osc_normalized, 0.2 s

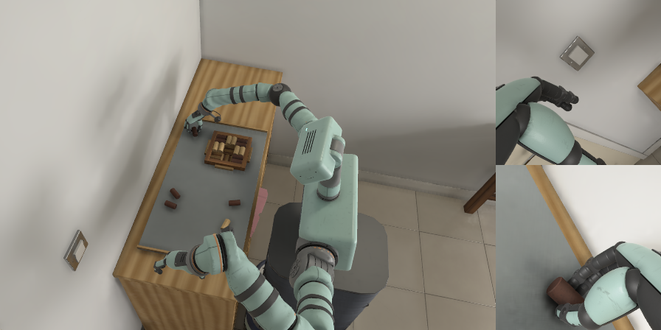R 608 -457 25, 0 0 -100, 92 39 0, 19, tips 13 22 105, 18 53 106, 4 54 106. L 404 353 455, 0 0 -100, -100 0 0, 81, tips 13 10 103, 18 -89 104, 3 -90 105. Base. Camera 242 696 1367, 6 -60 -80, -98 -18 7

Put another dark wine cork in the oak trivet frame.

[-0.002, 0.001, 0.064, 0.000, 0.000, 0.000, 0.94, 0.003, 0.036, -0.011, 0.002, -0.020, -0.006, 0.000, -0.009, -0.002, 0.000, 0.000, 0.000, 0.000, 0.000, 0.000, -1.00, 0.000, 0.000, 0.000, 0.000, 0.000, 0.000, 0.000, 0.000, 0.000, 0.000, 0.000, 0.000]
